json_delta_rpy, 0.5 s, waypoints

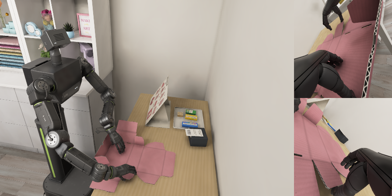R 648 -299 32, 37 25 -89, 56 70 43, 52, tips 11 6 104, 17 70 105, 3 71 105, -11 71 102, -23 73 91. L 487 -106 12, 10 7 -99, -83 56 -4, 81, tips 12 11 102, 18 -89 104, 3 -90 105, -10 -90 102, -23 -87 86. Base. Camera 945 -1017 979, -24 83 -50, 96 29 3

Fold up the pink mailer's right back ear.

{"right": {"position": {"x": -6.2, "y": 66.5, "z": 30.6}, "rotation": {"roll": -6.2, "pitch": 5.6, "yaw": 4.7}, "grip": 0.60, "thumb": {"thumb_x": 3.6, "thumb_y": 3.4, "thumb_z": 0.7}, "index": {"index_x": 0.1, "index_y": 0.8, "index_z": 0.3}, "ring": {"ring_x": 0.1, "ring_y": -0.7, "ring_z": 0.6}, "little": {"little_x": 0.0, "little_y": 0.2, "little_z": 0.0}}, "left": {"position": {"x": 1.0, "y": 1.5, "z": -4.0}, "rotation": {"roll": -0.2, "pitch": 6.2, "yaw": -0.1}, "grip": 0.99, "thumb": {"thumb_x": 0.8, "thumb_y": -0.2, "thumb_z": 0.4}, "index": {"index_x": 0.0, "index_y": -0.2, "index_z": 0.7}, "middle": {"middle_x": 0.7, "middle_y": -0.7, "middle_z": 0.2}, "ring": {"ring_x": 0.1, "ring_y": 0.0, "ring_z": -0.5}, "little": {"little_x": -0.2, "little_y": -1.0, "little_z": -0.8}}, "base": {"forward": -0.1, "left": 0.0, "turn_left": 0.0}}
